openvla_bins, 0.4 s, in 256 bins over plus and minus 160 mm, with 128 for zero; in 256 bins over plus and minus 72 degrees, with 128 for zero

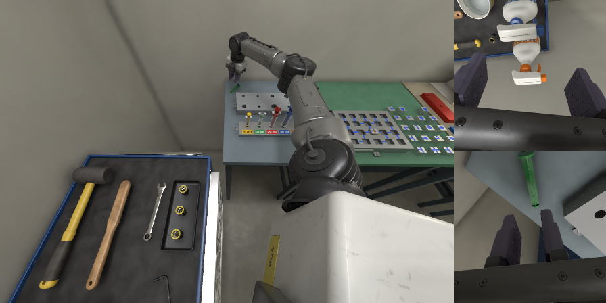R 39 -407 833, -9 43 90, 78 59 -21, 27. L -325 349 -82, 0 51 86, -32 82 -48, 94. Base. Head -71 60. Camera 605, 0 -51 -86

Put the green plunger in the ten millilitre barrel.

129 128 134 128 128 128 65 128 128 128 128 128 128 255 128 128 128 128 128
